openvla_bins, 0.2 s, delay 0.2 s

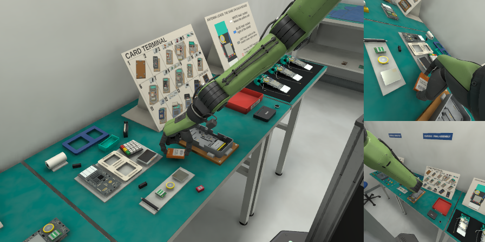R -18 96 900, 0 82 57, -100 -5 7, 32, tips 15 15 124, 14 80 125, 6 44 65, -10 42 57. Base. Camera 1443, 0 -82 -57

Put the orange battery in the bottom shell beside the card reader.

128 128 128 128 128 128 45 128 128 128 128 128 128 128 129 128 128 128 128 128 128 128
